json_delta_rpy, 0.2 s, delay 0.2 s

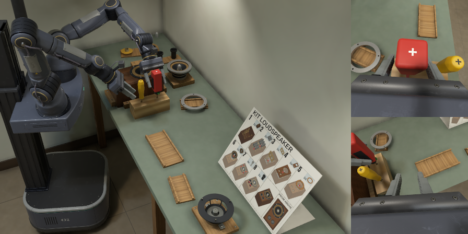R 442 -230 1020, 68 2 -73, 3 -100 0, 36. L 558 -71 959, 24 -67 -71, -94 -34 0, 68. Base. Camera 502 -1731 2109, 7 77 -63, 100 -9 0

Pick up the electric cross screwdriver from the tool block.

{"left": {"position": {"x": -0.7, "y": -0.3, "z": 0.0}, "rotation": {"roll": -0.5, "pitch": -0.4, "yaw": 0.0}, "grip": 0.26}}
